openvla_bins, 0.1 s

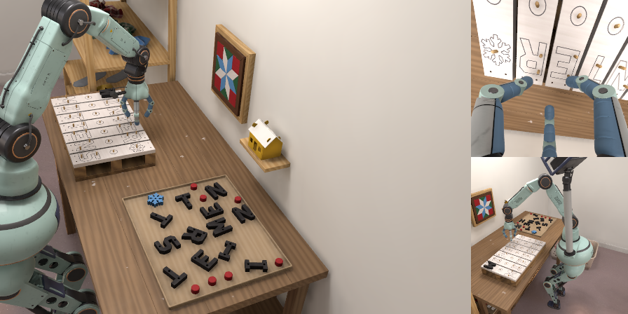R -371 -154 1768, -10 80 59, -14 -59 79, 61, tips 0 -39 147, 33 19 147, -33 19 147. Base. Camera 1077, 9 -81 -58

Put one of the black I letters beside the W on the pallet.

141 140 114 129 124 124 111 128 128 128 128 128 128 128 128 128 128 128 128
